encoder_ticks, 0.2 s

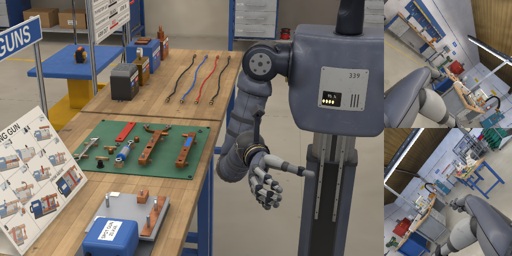R joints 8 13 -11 127 22 -40 84, 551 -89 342, 49 87 -1, 87 -49 6, 96, tips 15 -12 123, 21 106 124, 4 106 125, -13 107 122, -28 104 102. L joints 21 21 30 140 -6 -74 94, 464 488 500, 100 7 3, 8 -99 -11, 96, tips 15 12 123, 21 -106 124, 4 -106 125, -13 -107 122, -28 -104 102. Torso joints 774. Base. Camera 1480 -48 872, -88 -24 -41, -26 97 -1
2142,2194,1926,3497,2296,1591,3009,96,15,-12,123,21,106,124,4,106,125,-13,107,122,-28,104,102,2283,2288,2391,3646,1976,1202,3118,96,15,12,123,21,-106,124,4,-106,125,-13,-107,122,-28,-104,102,774,0,0,2048

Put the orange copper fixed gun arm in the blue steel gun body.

2141,2196,1927,3497,2299,1592,3009,96,15,-12,123,21,106,124,4,106,125,-13,107,122,-28,104,102,2287,2288,2386,3646,1972,1199,3118,96,15,12,123,21,-106,124,4,-106,125,-13,-107,122,-28,-104,102,774,19,-1,1970
